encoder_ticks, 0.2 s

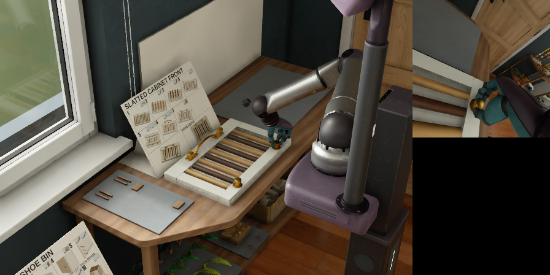R joints 73 82 58 101 65 -83 -41, 421 -322 55, 1 0 -100, -24 -97 -1, 18, tips 15 29 124, 24 62 125, 6 63 125, -10 42 56, -22 42 51. Torso joints 745. Base. Camera -481 1453 1382, 47 -69 -55, -83 -56 -1
2878,2976,2712,3194,2785,1103,1578,18,15,29,124,24,62,125,6,63,125,-10,42,56,-22,42,51,745,0,0,2048

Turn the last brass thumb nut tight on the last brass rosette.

2816,3042,2772,3020,2966,930,1804,3,16,40,122,23,56,124,6,58,123,-10,42,57,-21,41,51,745,0,0,2048
